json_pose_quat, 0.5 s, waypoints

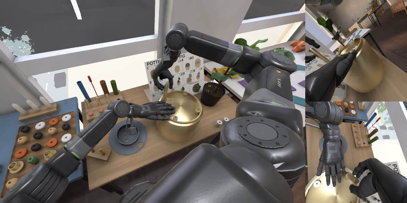R 370 -376 274, -37 -21 -91, 78 46 -42, 26, tips 15 26 124, 24 68 125, 6 67 125, -10 40 64, -21 39 58. L 323 -286 126, -8 -30 -95, 29 91 -31, 30, tips 56 -103 74, 27 -143 98, 5 -153 102, -18 -145 97, -39 -123 85. Base. Head -38 48. Camera 65 -50 679, 51 -41 -76, -62 -79 2
{"right": {"position": [0.370, -0.376, 0.274], "rotation": [0.110, -0.487, -0.846, 0.186], "gripper": 0.026, "thumb": [0.015, 0.026, 0.124], "index": [0.024, 0.068, 0.125], "middle": [0.006, 0.067, 0.125], "ring": [-0.010, 0.040, 0.064], "little": [-0.021, 0.039, 0.058]}, "left": {"position": [0.323, -0.286, 0.126], "rotation": [0.016, -0.150, -0.977, 0.154], "gripper": 0.030, "thumb": [0.056, -0.103, 0.074], "index": [0.027, -0.143, 0.098], "middle": [0.005, -0.153, 0.102], "ring": [-0.018, -0.145, 0.097], "little": [-0.039, -0.123, 0.085]}, "base": [0.000, 0.000, 0.000], "head": [-0.663, 0.837]}

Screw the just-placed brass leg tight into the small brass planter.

{"right": {"position": [0.372, -0.378, 0.273], "rotation": [-0.004, 0.027, -0.976, 0.216], "thumb": [0.015, 0.026, 0.125], "ring": [-0.010, 0.040, 0.066], "little": [-0.021, 0.039, 0.059]}, "left": {"position": [0.324, -0.283, 0.114], "rotation": [0.017, -0.148, -0.981, 0.120], "gripper": 0.015, "thumb": [0.046, -0.106, 0.075], "index": [0.027, -0.142, 0.098], "middle": [0.007, -0.133, 0.120], "ring": [-0.017, -0.145, 0.096], "little": [-0.040, -0.122, 0.086]}}
